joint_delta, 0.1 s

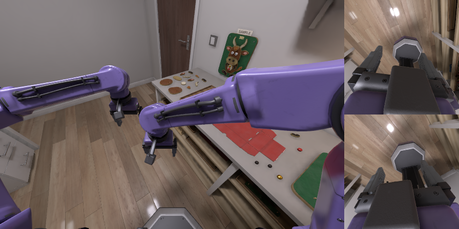R joints 157 -8 48 109 0 -60 74, 352 45 118, 1 0 -100, 0 -100 0, 94. L joints 130 46 63 106 -31 -104 86, 466 183 175, 0 0 -100, 1 -100 0, 94. Torso joints 644. Base. Head 0 45. Camera 126 0 563, 71 0 -70, 0 -100 0

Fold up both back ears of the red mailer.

R498500499499500499499500 L499498500498501500499500 B540500500
